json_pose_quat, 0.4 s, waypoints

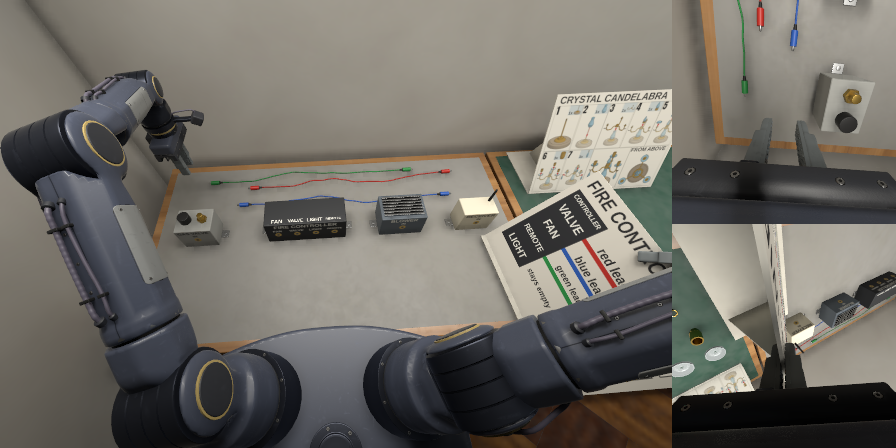R 244 -629 1053, 47 46 -75, -5 87 50, 3. L 617 360 984, 0 0 -100, -100 0 0, 27. Base. Head -4 58. Camera 41 -7 1572, 53 -4 -85, -7 -100 0
{"right": {"position": [0.244, -0.629, 1.053], "rotation": [0.242, 0.040, 0.935, 0.256], "gripper": 0.003}, "left": {"position": [0.617, 0.360, 0.984], "rotation": [0.000, 0.709, -0.705, 0.000], "gripper": 0.027}, "base": [0.000, 0.000, 0.000], "head": [-0.068, 1.014]}

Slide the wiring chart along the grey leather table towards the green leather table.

{"right": {"position": [0.247, -0.644, 1.045], "rotation": [0.250, 0.067, 0.932, 0.254], "gripper": 0.000}, "left": {"rotation": [0.001, 0.709, -0.705, 0.001]}, "head": [-0.066, 1.012]}
